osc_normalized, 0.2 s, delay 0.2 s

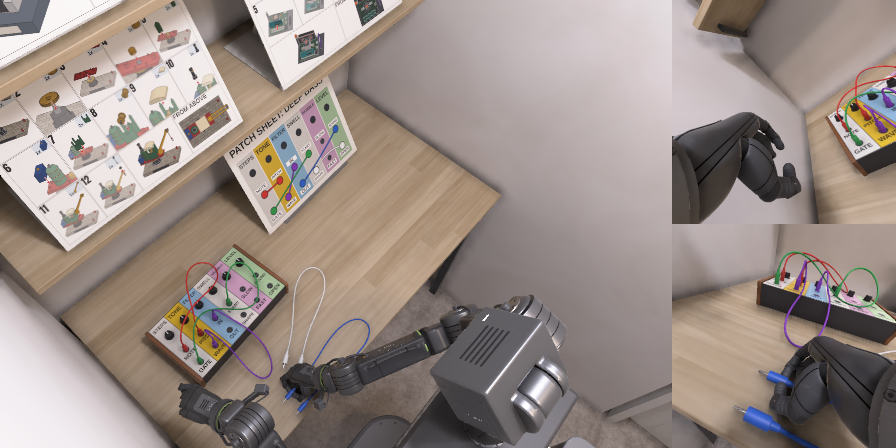R 393 71 798, 0 46 -89, 100 0 0, 1, tips 15 28 90, 15 47 91, 6 37 53, -8 34 48, -18 33 44. L 495 244 1006, 33 9 -94, -91 -25 -34, 12, tips 14 -22 90, 14 -57 92, 5 -37 62, -8 -34 55, -18 -33 50. Base. Camera 154 285 2187, 30 -41 -86, -75 -66 6

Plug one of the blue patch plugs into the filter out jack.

[-0.001, 0.003, 0.130, 0.000, 0.000, 0.000, 1.00, 0.000, 0.000, 0.000, 0.000, 0.000, 0.000, 0.000, 0.000, 0.000, 0.000, 0.000, 0.000, 0.000, 0.000, 0.000, 0.000, 0.000, 0.000, 0.000, 0.000, 0.000, 0.70, 0.000, 0.000, 0.000, 0.000, 0.000, 0.000, 0.000, 0.000, 0.000, 0.000, 0.000, 0.000, 0.000, 0.000, 0.000, 0.000, 0.000, 0.000]
